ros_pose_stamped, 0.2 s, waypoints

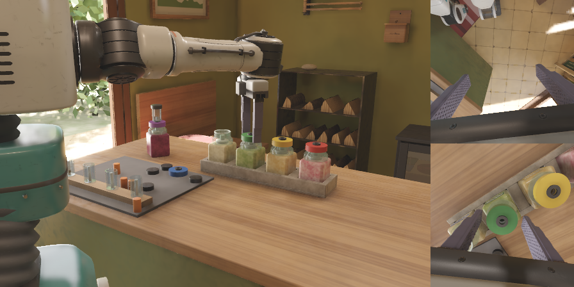R 397 -655 130, 0 -1 -100, -100 6 0, 78. L 316 197 289, 0 0 -100, 0 100 0, 128. Base. Camera -701 -144 439, 91 -33 -27, -34 -94 0
right_pose: {position: {x: 0.3967, y: -0.6554, z: 0.1303}, orientation: {x: 0.687, y: -0.727, z: 0.001, w: 0.002}}
right_gripper: {position: 0.0776}
left_pose: {position: {x: 0.3162, y: 0.1975, z: 0.2892}, orientation: {x: -0.001, y: 1.000, z: 0.000, w: 0.000}}
left_gripper: {position: 0.1280}
base: {forward: 0.0000, left: 0.0000, turn_left: 0.000}

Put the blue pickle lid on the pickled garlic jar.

right_pose: {position: {x: 0.3968, y: -0.6550, z: 0.1408}, orientation: {x: 0.690, y: -0.724, z: 0.001, w: 0.002}}
left_pose: {position: {x: 0.3162, y: 0.1974, z: 0.2892}, orientation: {x: -0.001, y: 1.000, z: 0.000, w: 0.000}}
base: {forward: 0.0000, left: 0.0001, turn_left: 0.000}
